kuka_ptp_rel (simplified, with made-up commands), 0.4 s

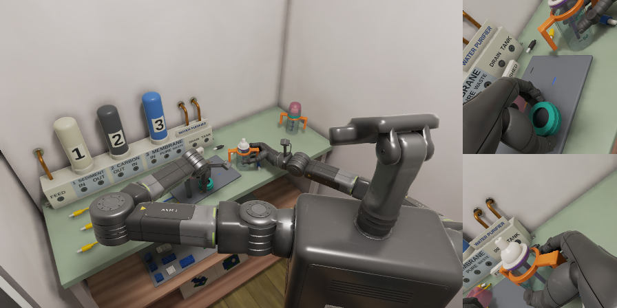R joints 66 -10 -80 57 -132 11 -89, 520 329 917, -19 94 -30, 98 20 0, 51, tips 15 12 124, 21 77 125, 4 78 125, -12 76 122, -28 73 109. L joints 81 101 -89 124 59 -50 46, 375 453 887, 0 0 -100, -99 -17 0, 56, tips 15 -11 125, 24 -82 126, 6 -82 125, -10 -40 66, -22 -39 60. Torso joints 257. Base. Camera -383 198 1703, 75 15 -65, 19 -98 -1

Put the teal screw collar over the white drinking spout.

R: GRIP(35.5)
L: GRIP(36.6)
L: SET_thumb({thumb_x 0.9, thumb_y -17.3, thumb_z -2.9})
L: SET_index({index_x -1.0, index_y 7.8, index_z -0.9})
L: SET_middle({middle_x 0.0, middle_y 8.8, middle_z -1.9})
L: SET_ring({ring_x 0.0, ring_y 0.0, ring_z -3.1})
L: SET_little({little_x 0.7, little_y 0.0, little_z -3.1})
